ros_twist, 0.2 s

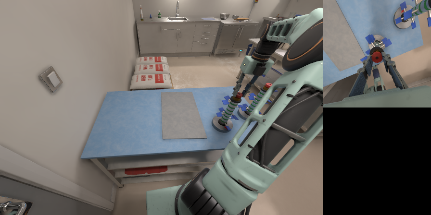R 443 -366 287, -1 0 -100, -26 -97 0, 33. Base. Camera 0 123 681, 70 -10 -70, -15 -99 0

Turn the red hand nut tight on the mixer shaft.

twist: {linear: {x: 0.000, y: 0.001, z: 0.002}, angular: {x: 0.01, y: 0.00, z: -0.21}}
gripper: {position: 0.025}
cmd_vel: {linear: {x: 0.000, y: 0.000}, angular: {z: 0.00}}
